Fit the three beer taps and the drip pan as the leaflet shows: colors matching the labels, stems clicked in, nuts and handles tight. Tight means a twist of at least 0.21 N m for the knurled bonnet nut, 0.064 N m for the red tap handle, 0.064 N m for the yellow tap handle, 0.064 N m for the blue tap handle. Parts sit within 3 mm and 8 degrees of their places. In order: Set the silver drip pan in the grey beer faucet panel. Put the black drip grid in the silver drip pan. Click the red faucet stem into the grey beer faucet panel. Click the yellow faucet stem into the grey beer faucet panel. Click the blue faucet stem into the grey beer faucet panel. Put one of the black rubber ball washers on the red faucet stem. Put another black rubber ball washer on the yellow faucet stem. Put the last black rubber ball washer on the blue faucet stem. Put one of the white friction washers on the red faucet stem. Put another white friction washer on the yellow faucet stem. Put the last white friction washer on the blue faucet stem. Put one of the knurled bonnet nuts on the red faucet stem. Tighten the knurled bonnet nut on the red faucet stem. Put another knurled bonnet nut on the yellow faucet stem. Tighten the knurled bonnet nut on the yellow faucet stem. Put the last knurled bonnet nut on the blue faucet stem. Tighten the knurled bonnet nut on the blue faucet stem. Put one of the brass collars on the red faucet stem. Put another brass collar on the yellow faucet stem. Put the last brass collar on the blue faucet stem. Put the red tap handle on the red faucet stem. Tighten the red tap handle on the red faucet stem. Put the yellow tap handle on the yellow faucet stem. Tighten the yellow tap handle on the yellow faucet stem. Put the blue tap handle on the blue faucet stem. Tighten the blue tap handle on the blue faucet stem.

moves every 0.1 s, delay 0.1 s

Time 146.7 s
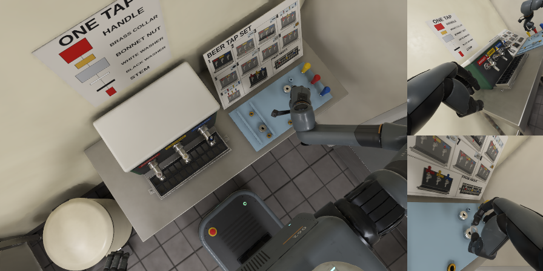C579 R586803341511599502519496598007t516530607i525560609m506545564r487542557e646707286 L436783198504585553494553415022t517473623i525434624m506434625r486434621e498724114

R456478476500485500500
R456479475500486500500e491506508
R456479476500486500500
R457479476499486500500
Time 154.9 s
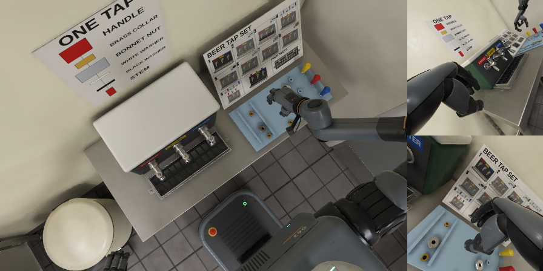C579 R571787333500600500442500581039t517518624i526573625m506574625r487540567e652687285 L436783198505585553494553415022t517473623i525434624m506434625r486434621e498724114

R543525525
R541526525i500501500
R536530521
R528533516
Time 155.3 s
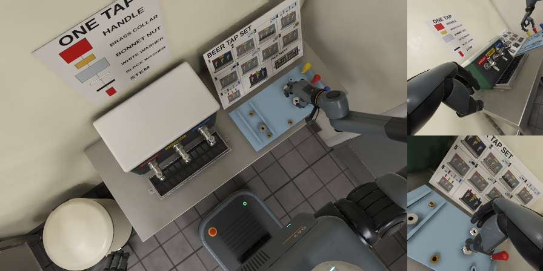C579 R589798344500600500442500581036t517521623i526573625m506573625r487540567e655693280 L436783198505585553494553415022t517473623i525434624m506434625r486434621e498724114

R515529510
R505521503
R500511500
hold
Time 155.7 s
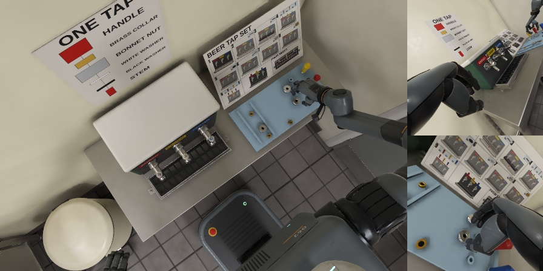C579 R597811348499600500442500581036t517521623i526573625m506573625r487540567e653703278 L436783198504585553494553415022t517473623i525434624m506434625r486434621e498724114

hold
hold
R500508501
R499516502
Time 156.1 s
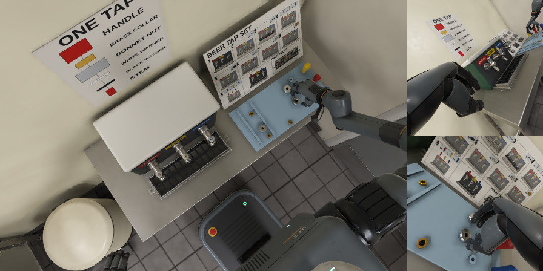C579 R597811348500600500442500582036t517521623i526573625m506573625r487540567e653704278 L436783198505585553494553415022t517473623i525434624m506434625r486434621e498724114

R499518501
R500515501
R500514500
R500512499
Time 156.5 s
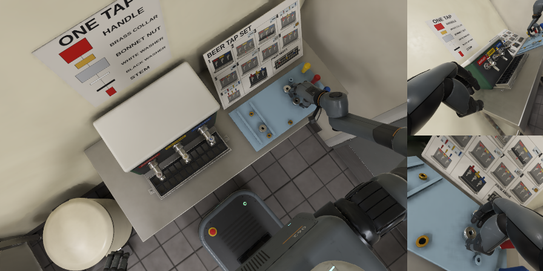C579 R597818349500600500442500582036t517521623i526573625m506573625r487540567e650711277 L436783198505585553494553415022t517473623i525434624m506434625r486434621e498724114

hold
R500501501
hold
R500500500t500502501i500498500m500497500
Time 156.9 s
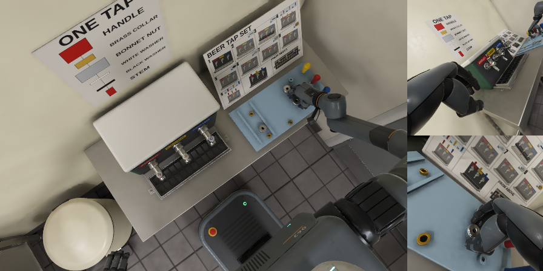C579 R597822349500600500442500582036t517521623i526573625m506573625r487540567e649714276 L436783198504585553494553415022t517473623i525434624m506434625r486434621e498724114

Rt500504501i500495500m500494500
Rt500504500
Rt500506500i500495500m500494500
Rt500506500i500495500m500494500
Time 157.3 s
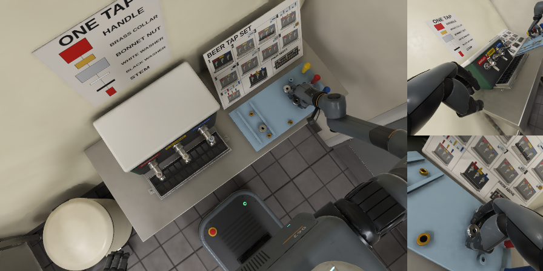C579 R597822349500600500442500582029t517523624i526569625m506568625r487540567e649714276 L436783198505585553494553415022t517473623i525434624m506434625r486434621e498724114

Rt500500499i500498500m500494500
Rt500504499m500498499
Rt501509498i500497499m500497498r500500498
Rt501514497i500496499m500497498r500500497
Rt501511498
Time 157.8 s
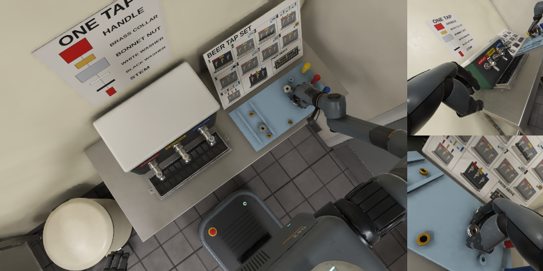C579 R597822349500600500442500582025t517524624i525567625m506565625r487540566e649714276 L436783198505585553494553415022t517473623i525434624m506434625r486434621e498724114

Ri500495499m500495498r500500497
Rt501510498r500500497
Rr500500497
Rt501511498r500500497
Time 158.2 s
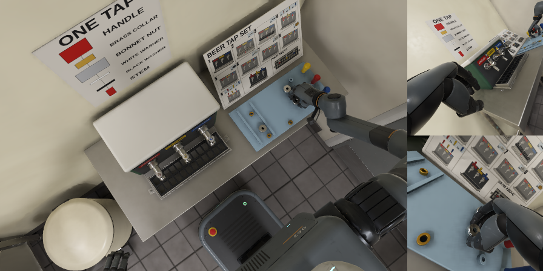C579 R597822349500600500442500582024t517526624i525567625m506565625r487540562e649714276 L436783198505585553494553415022t517473623i525434624m506434625r486434621e498724114

Rr500500497
R500499500i500494498
R500496500t501512497m500494498r500501498
R500491500r500501498
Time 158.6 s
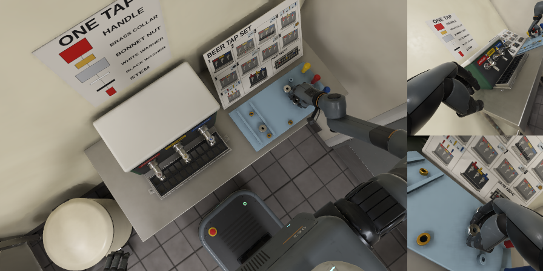C579 R597821349500600500442500582023t517526624i525567625m506565625r487540559e649714276 L436783198505585553494553415022t517473623i525434624m506434625r486434621e498724114

R500486500
R499482499t502512497r500501499
R493474495
R484468489t502513497r500501499e507469509
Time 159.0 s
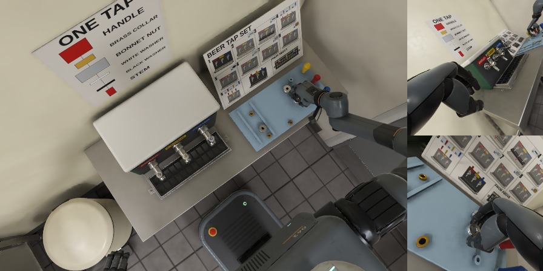C579 R596816349500600500442500582023t516526624i525567624m506565625r487542557e651709277 L436783198505585553494553415022t517473623i525434624m506434625r486434621e498724114

R473469481i499493499m500493498e504470511
R465472475e502478508
R462475472e500484507
R461475473e498487508
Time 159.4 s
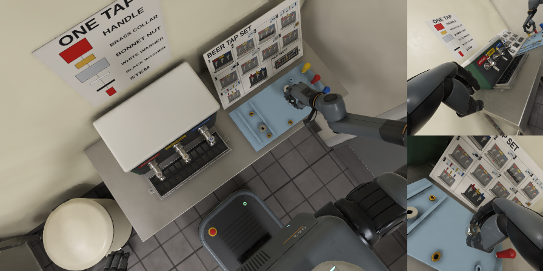C579 R586803341500600500442500582023t517526624i525567625m506564625r486543556e654697280 L436783198505585553494553415022t517473623i525434624m506434625r486434621e498724114

R461475473e496491509
R461475473
R461476473
R461476473
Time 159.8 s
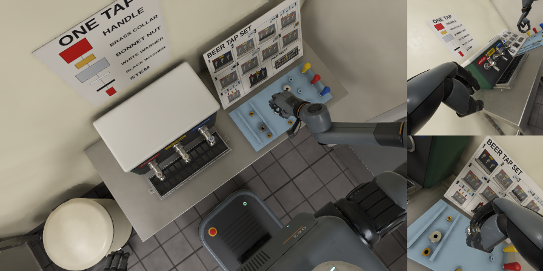C579 R569792330500600500442500582023t517526624i525567625m506564625r486543556e652693284 L436783198504585553494553415022t517473623i525434624m506434625r486434621e498724114

R460477472
R460478472
R459480473e484527509
R458481473
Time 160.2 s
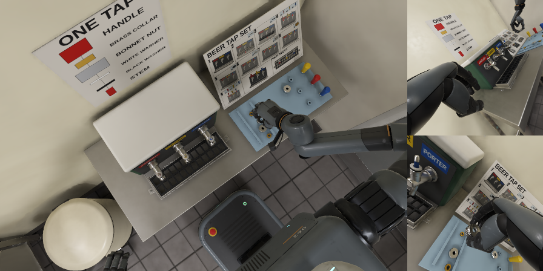C579 R551782318500600500442500582023t517526624i525567625m506564625r486543556e649700287 L436783198504585553494553415022t517473623i525434624m506434625r486434621e498724114

R458482473
R457484473
R456485472
R456486472e455537507
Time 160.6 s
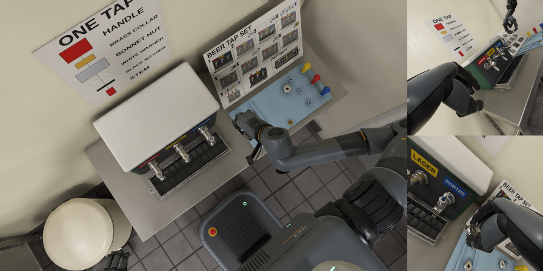C579 R533774306500600500442500582023t517526624i525567625m506564625r486543556e637716290 L436783198504585553494553415022t517473623i525434624m506434625r486434621e498724114

R456489473499500500500e450533507
R455490473e447530504
R455492473e445526500
R455492474e444521497
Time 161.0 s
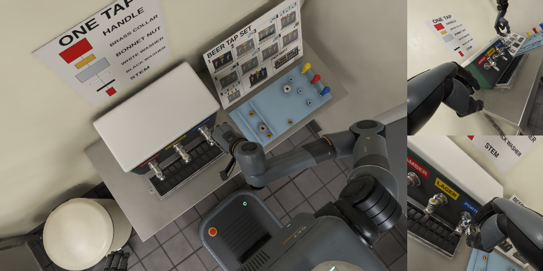C579 R513769294500600500442500582023t517526624i525567625m506564625r486543556e616732293 L436783198504585553494553415022t517473623i525434624m506434625r486434621e498724114

R454494474e444516495
R454494473e444511493
R454494473e446507490
R455495473e448503488
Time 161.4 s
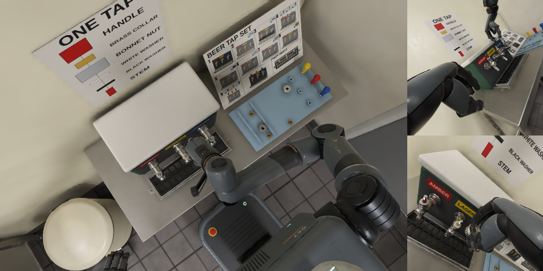C579 R493767283500600500442500582023t517526624i525567625m506564625r486543556e591739291 L436783198504585553494553415022t517473623i525434624m506434625r486434621e498724114

R456496475
R459497477
R467502483
R475507490
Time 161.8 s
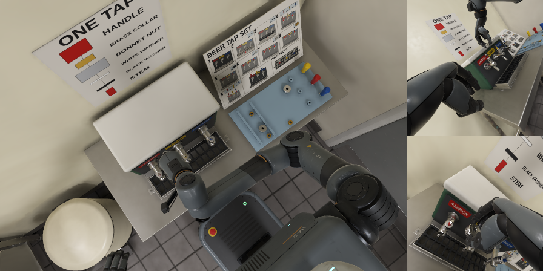C579 R473765272501600500442501582023t517526624i525567625m506564625r486543556e569739285 L435783198504585553494553415022t517473623i525434624m506434625r486434621e498724114

R481511495
R487511498
R493506500
R498502501
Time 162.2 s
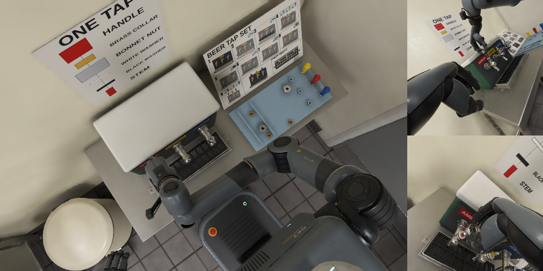C579 R464769269501600500442501581023t517526624i525567625m506564625r486543556e561738282 L435783198504585553494553415022t517473623i525434624m506434625r486434621e498724114

R500500500
hold
Rt500513497e499497505
Re496487517
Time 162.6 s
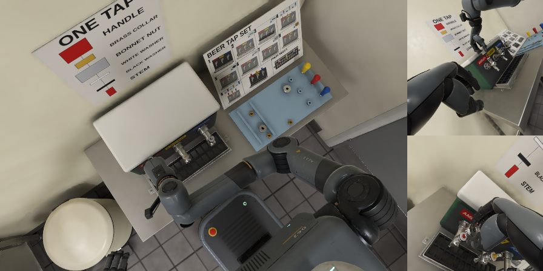C579 R464770269500600500442500581023t517526624i525567625m506564625r486543556e561738281 L436783198505585553494553415022t517473623i525434624m506434625r486434621e498724114

R500499500e492476528
Re489470531
Re488467529
R500499500e487465526
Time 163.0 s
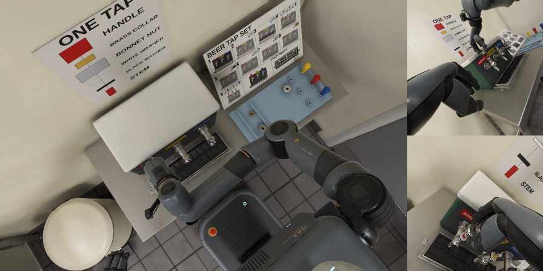C579 R463770269500600500442500582023t516526624i525567625m506564625r486543556e558729292 L435783198505585553494553415022t517473623i525434624m506434625r486434621e498724114

Re486462523
Re485460519
R500499500e485459516
Re484458512
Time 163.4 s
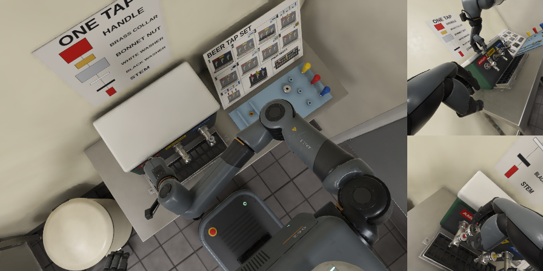C579 R464770269500600500442500582023t516526624i525567625m506564625r486543556e552713302 L435783198504585553494553415022t517473623i525434624m506434625r486434621e498724114

Re483457508
R500499500500499500500e482455503
Re485461500
Rt503513497
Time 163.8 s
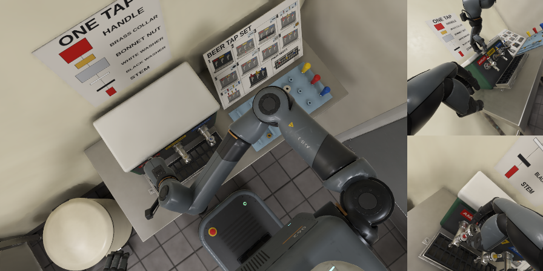C579 R463770270500600500442500581023t516526624i525567625m506564625r486543556e545694305 L435783198504585553494553415022t517473623i525434624m506434625r486434621e498724114

hold
hold
hold
hold
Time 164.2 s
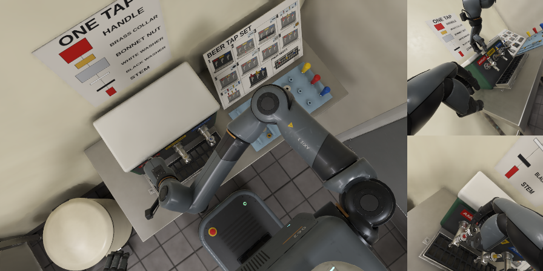C579 R464770269500600500442500581023t517526624i525567625m506564625r486543556e543690305 L436783198505585553494553415022t517473623i525434624m506434625r486434621e498724114

R501502500
R502505500
R502508501
R501509501e498502498
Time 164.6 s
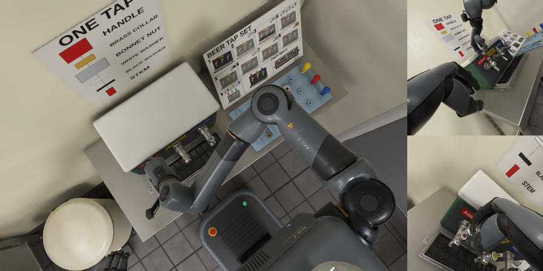C579 R464771269500600500442500581023t517526624i525567625m506564625r486543556e544690305 L435783198505585553494553415022t517473623i525434624m506434625r486434621e498724114

R500511500
R500512499500501500500
R500511499500503500500
R500509500500504500500
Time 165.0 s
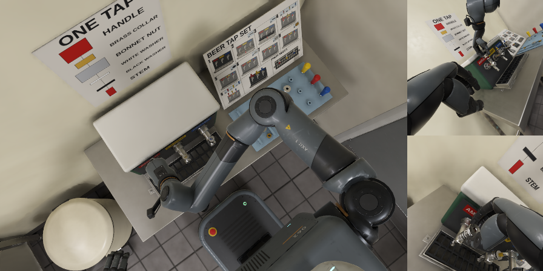C579 R464776269500600500443500582023t517526624i525567625m506564625r486543556e543692304 L435783198505585553494553415022t517473623i525434624m506434625r486434621e498724114

R500507500500507500500
R501506500500510500500t500513497m500494497
R500505500500510500500
R500504500500507500500
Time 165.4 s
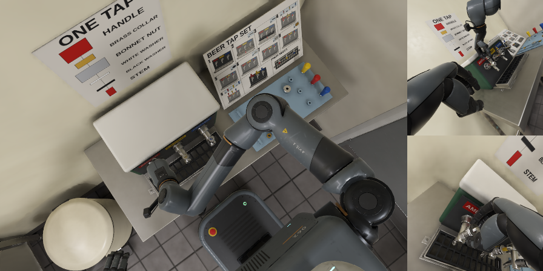C579 R464779270500600500453500588023t517526624i525567625m506564625r486543556e541696302 L436783198505585553494553415022t517473623i525434624m506434625r486434621e498724114

hold
R501500500500501500500
hold
hold
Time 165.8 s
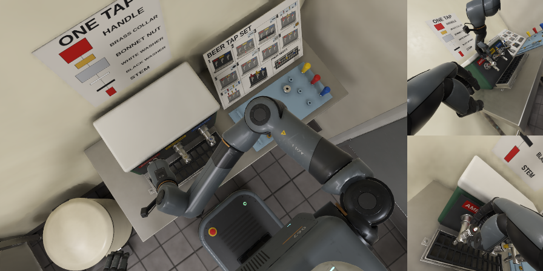C579 R464780270500600500457500590023t516526624i525567625m506564625r486543556e541698300 L435783198505585553494553415022t517473623i525434624m506434625r486434621e498724114

R500501500t502515496i499491497m500492497
R500503500500501500500t503519495i499490497m500491497
R500503500500506500500i499490497e495501495
R500503500500512500500
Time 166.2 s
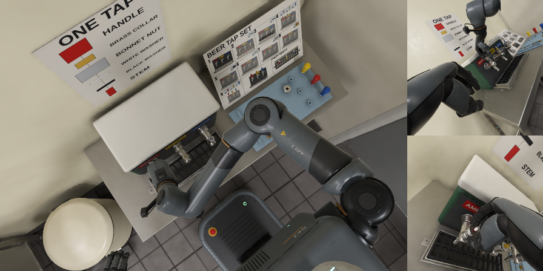C579 R464781270500600500459500591022t517526624i525566625m506564624r486543556e541698300 L435783198505585553494553415022t517473623i525434624m506434625r486434621e498724114

R500502500500518500500
R500501500500525500500
R500501500500535500500
R500502500500542500500t502515496i499492498m500493497e486518471
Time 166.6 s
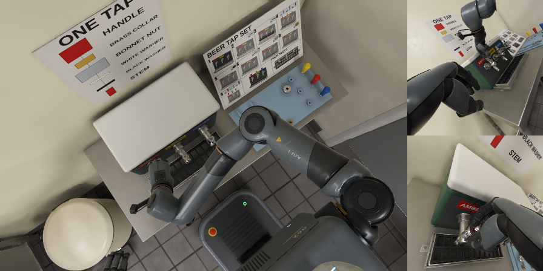C579 R464781269500600500489500599022t516526624i525566624m506564625r486543556e537702295 L436783198504585553494553415022t517473623i525434624m506434625r486434621e498724114

R500501500500539500500t501505499i500497499m500498499
R500501500500530500500t500499500i500501500m500501500
R500500500500517500500t500499500i500502500m500501500
R500499500500506500500t500498500i500502500m500502500
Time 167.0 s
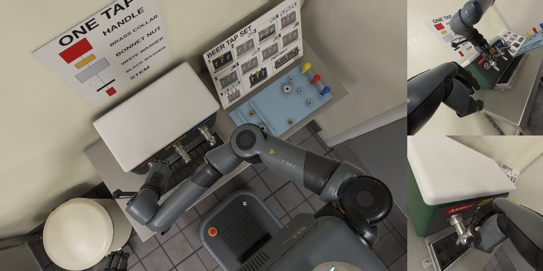C579 R464781269500600500539500592025t516525624i525567624m506565625r486543556e532708285 L435783198505585553494553415022t517473623i525434624m506434625r486434621e498724114

Rt500498500i500502500m500502500
Rt501496500i500504500m500506500r500499502
Rt501497500r500499505
Rt501499500r500498508
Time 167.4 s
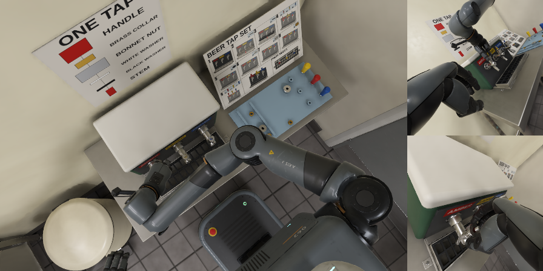C579 R464781269500600500542500591032t516522624i526571625m506570625r487542557e532709283 L436783198505585553494553415022t517473623i525434624m506434625r486434621e498724114

hold
Rr500499505
R500500501500494500500t500501500i500499500m500499500r500500503
R500500501500483500500t500501500
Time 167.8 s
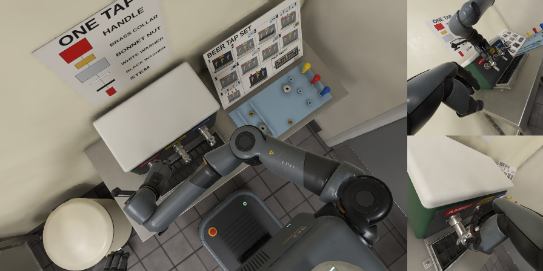C579 R464781269500600500540500591034t517521624i526572625m506572625r487540565e532709283 L435783198505585553494553415022t517473623i525434624m506434625r486434621e498724114

R500500501500469500500r500500501e509487523
R500500501500455500500
R501500500500447500500e517474536
R501500499500445500500
